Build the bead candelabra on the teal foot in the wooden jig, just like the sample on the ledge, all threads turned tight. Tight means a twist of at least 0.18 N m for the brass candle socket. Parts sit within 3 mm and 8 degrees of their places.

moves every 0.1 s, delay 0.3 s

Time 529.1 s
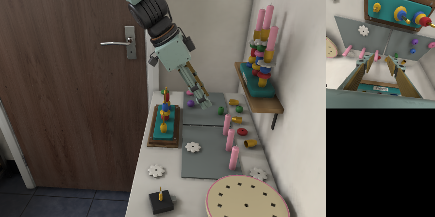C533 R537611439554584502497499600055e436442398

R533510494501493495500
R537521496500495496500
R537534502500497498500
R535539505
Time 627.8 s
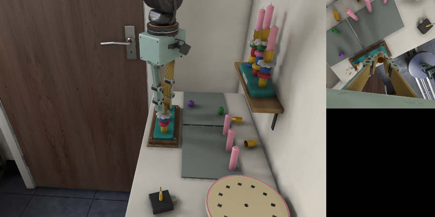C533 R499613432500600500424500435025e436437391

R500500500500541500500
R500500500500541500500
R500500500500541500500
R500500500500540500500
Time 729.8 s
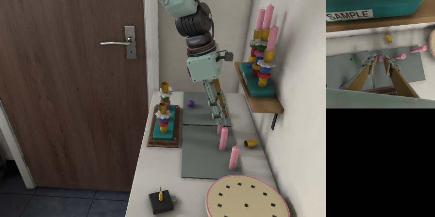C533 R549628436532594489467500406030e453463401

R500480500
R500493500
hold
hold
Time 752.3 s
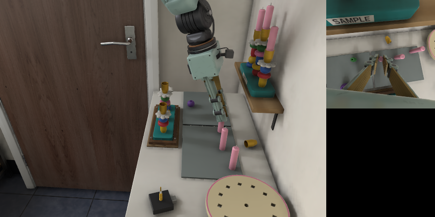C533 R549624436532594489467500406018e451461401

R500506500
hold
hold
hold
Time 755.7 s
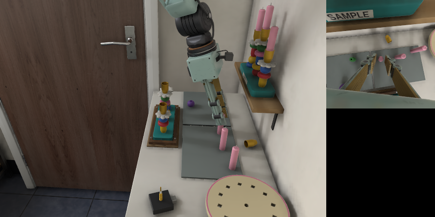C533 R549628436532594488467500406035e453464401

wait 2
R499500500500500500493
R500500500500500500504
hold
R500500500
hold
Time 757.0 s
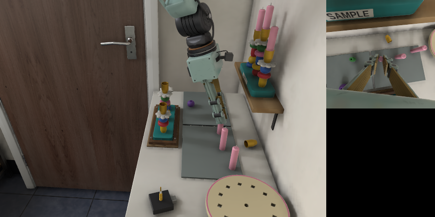C533 R549627436533594488467500406018e452463401

R501511500
R500510500
R500506500
R500503500
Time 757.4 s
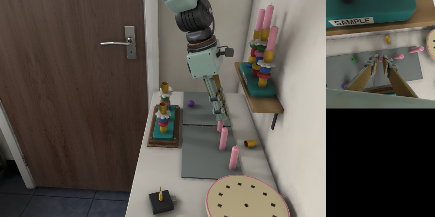C533 R549626436532594488467500406018e452463401

hold
hold
R500500500500500500511
hold
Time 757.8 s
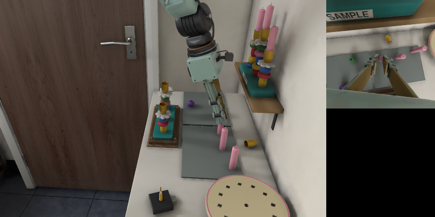C533 R549628436532594488467500406018e453464401

hold
hold
hold
hold
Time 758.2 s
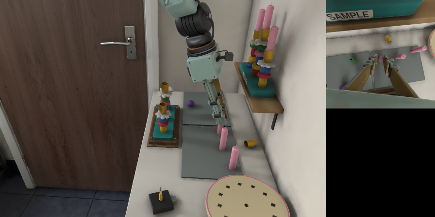C533 R549628436532594488467500406030e453464401

hold
hold
hold
hold
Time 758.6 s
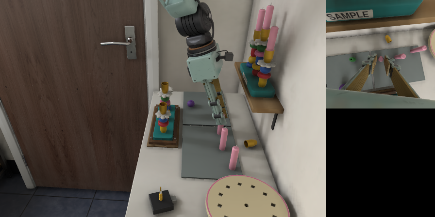C533 R549628436532594488467500406030e453464401

hold
hold
R500483500
R500468500500500500506
R499466500
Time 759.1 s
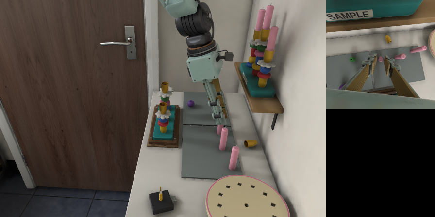C533 R549628436532594488467500406030e453464401

R500480500
R500493500
hold
hold
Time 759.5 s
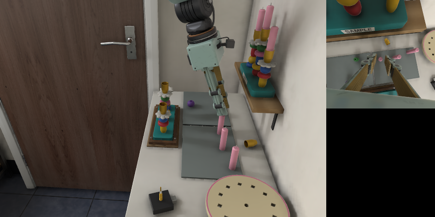C533 R549616436532594489467500406036e449456399

hold
hold
hold
R500515500
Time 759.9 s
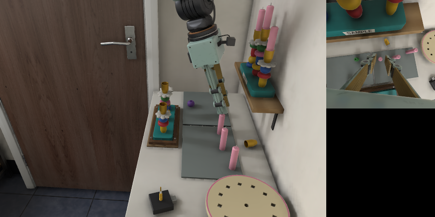C533 R549616436532594488467500406036e449456399

R500530500
R501533500
R500522500
R500509500
hold
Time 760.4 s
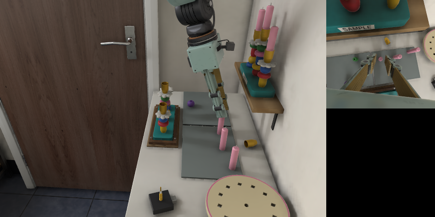C533 R549624436532594488466500406036e452462401

hold
R499500500500500500478
hold
hold
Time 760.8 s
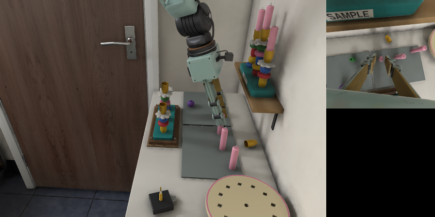C533 R549628436532594488467500406036e453464401

hold
hold
hold
hold
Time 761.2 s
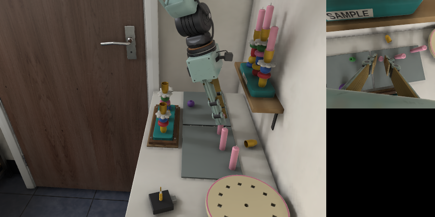C533 R549628436532594488467500406019e452464402

R500500500500500500493
R500500500500500500504
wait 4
R500491500
R500484500
R500490500
R501504500
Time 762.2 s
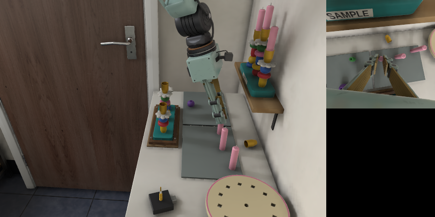C533 R549626436533594488467500406018e452463401

R501511500
R500509500
R500506501
hold
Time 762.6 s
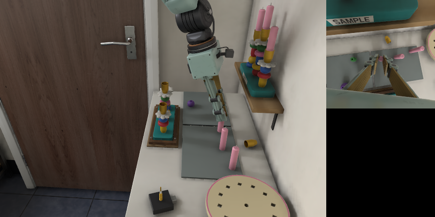C533 R549626436532594488466499406018e452463401

hold
hold
R500500499500500500511
hold
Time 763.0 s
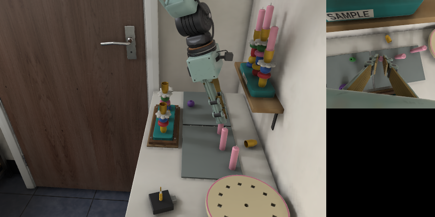C533 R549628436532594488467500406018e452464402

R500500500
hold
hold
hold
hold
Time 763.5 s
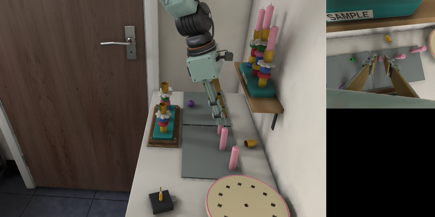C533 R549628436532594488467500406030e452464402

hold
R500483500
R500468500500500500506
R499467500
R500481500
R500493499500500501500
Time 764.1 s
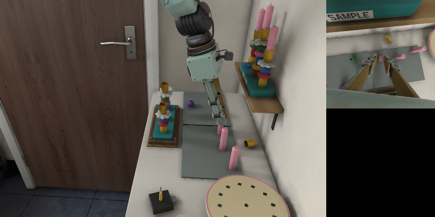C533 R549623436533594488467500406030e450459400

hold
hold
hold
hold
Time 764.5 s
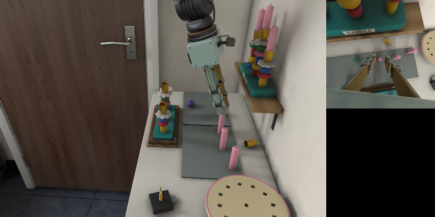C533 R549616436532594489467500406036e449456399

hold
R501515500
R501530500
R501533501
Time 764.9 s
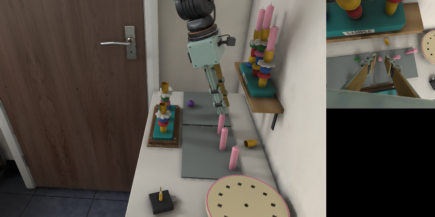C533 R549616436532594489467500406036e449456399

R500522500
R500509500
hold
hold
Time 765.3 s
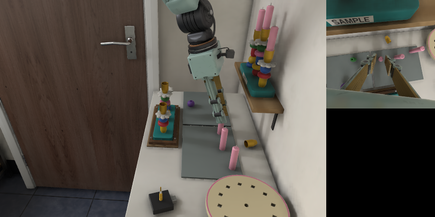C533 R549627436532594488467500406036e452463401

R500500500500500500478
hold
hold
hold
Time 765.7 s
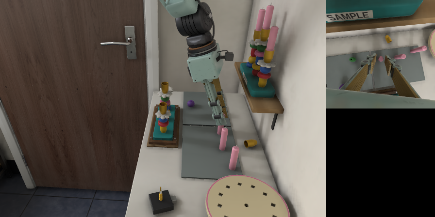C533 R549628436532594489467500406036e453464401

hold
hold
R500500500500500500493
R500500500500500500504
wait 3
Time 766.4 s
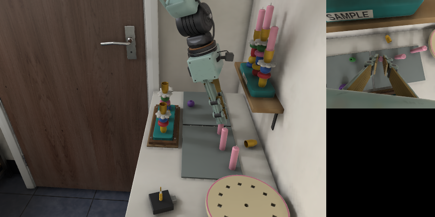C533 R549628436532594489467500406018e453464401

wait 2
R500491500
R500484500
R499490500
R500504500
R501511500
R500510500
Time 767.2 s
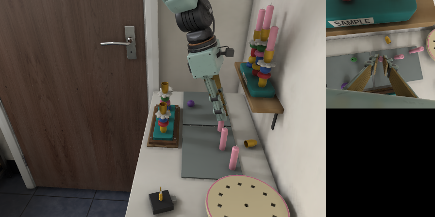C533 R549624436532594489467500406018e451461400

hold
R500503500
hold
hold
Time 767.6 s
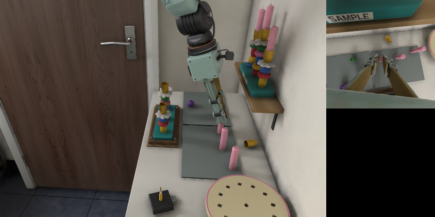C533 R549628436532594488467500406018e453464401

R500500500500500500511
hold
hold
hold
hold
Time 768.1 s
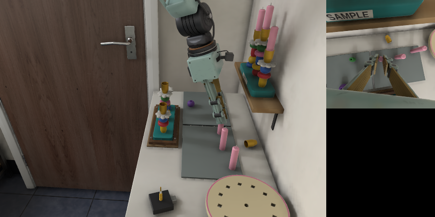C533 R549628436532594489467500406029e453464401

hold
hold
hold
hold
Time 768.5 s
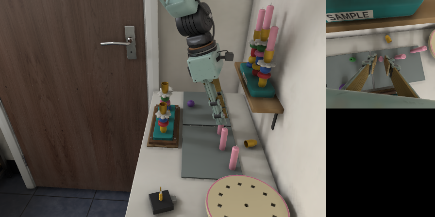C533 R549628436532594489467500406030e453464401

R500483500
R499468500500500500506
R499467500
R500480500
R500493500
hold
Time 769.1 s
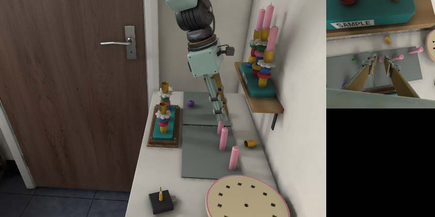C533 R549618436533594489467500406030e449457399

hold
hold
hold
hold
